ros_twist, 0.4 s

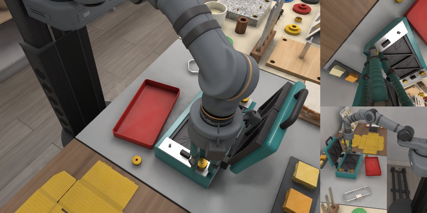R 682 -205 86, 0 1 -100, -100 1 0, 33. Base. Camera 748 -508 647, -35 54 -77, 84 55 1

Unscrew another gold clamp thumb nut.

twist: {linear: {x: -0.001, y: 0.000, z: 0.000}, angular: {x: 0.01, y: 0.01, z: -2.06}}
gripper: {position: 0.019}
cmd_vel: {linear: {x: 0.000, y: 0.000}, angular: {z: 0.000}}
